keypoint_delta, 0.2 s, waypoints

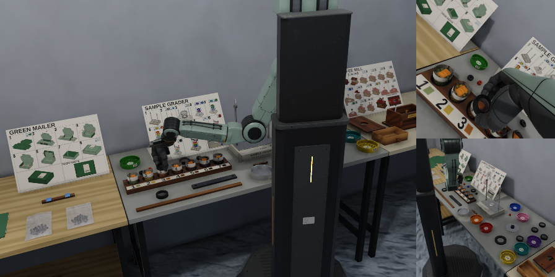R -272 879 1619, 0 100 1, -50 -1 87, 46, tips 19 20 148, 31 85 149, 8 85 149, -13 52 67. Base. Camera 957, -3 42 91, 100 6 0

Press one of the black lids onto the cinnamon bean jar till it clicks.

R501503500502499495497500503t500499500i500501500m500501500r500500500
